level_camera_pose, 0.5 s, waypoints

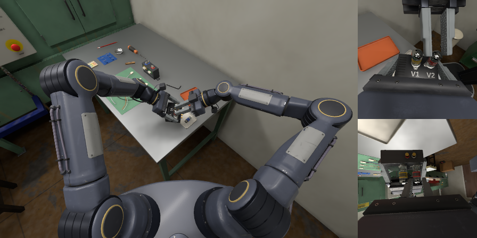R -5 569 431, -86 51 -4, 5 0 -100, 24. L -11 625 463, 77 63 -10, -12 0 -99, 100. Camera 736, 0 83 56, 100 0 0
R499642358414551496505500400024 L497656366577563490488500401100

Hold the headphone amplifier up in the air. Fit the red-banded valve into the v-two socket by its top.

R502637358 L497656366577563490488500401090
